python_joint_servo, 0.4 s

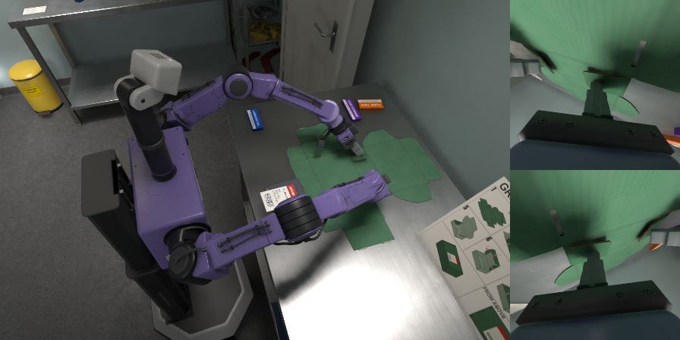R joints 124 8 23 71 6 -21 -2, 727 -96 931, 57 39 -72, -21 92 34, 0. L joints 122 1 19 64 27 -28 -16, 733 58 931, 53 -45 -72, 29 89 -34, 0. Torso joints 676. Base. Camera 135 -602 1891, 17 58 -80, 95 -31 -2
right.servo_j([2.162, 0.148, 0.408, 1.239, 0.101, -0.371, -0.035])
right.gripper.move(0.000)
left.servo_j([2.126, 0.011, 0.324, 1.114, 0.479, -0.482, -0.279])
left.gripper.move(0.000)
torso.move(0.676)
base.move(0.000, 0.000, 0.000)

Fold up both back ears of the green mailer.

right.servo_j([2.149, 0.149, 0.410, 1.238, 0.100, -0.364, -0.040])
left.servo_j([2.112, 0.010, 0.325, 1.106, 0.477, -0.484, -0.284])
